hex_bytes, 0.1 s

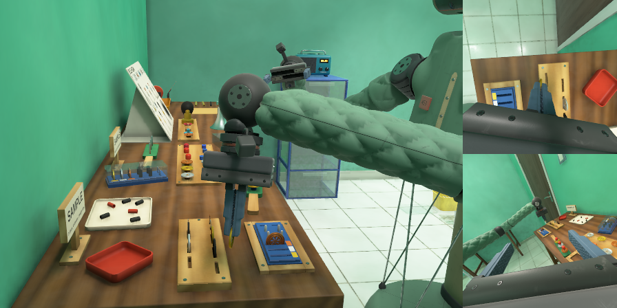R 166 122 1285, -23 7 -97, -95 19 24, 110. L 7 302 626, -8 96 -27, -98 -3 19, 2. Base. Camera 383, 1 27 96, 100 -2 0

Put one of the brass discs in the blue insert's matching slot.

8017FD8058008008000007B97A27F377583195DFFF800800800
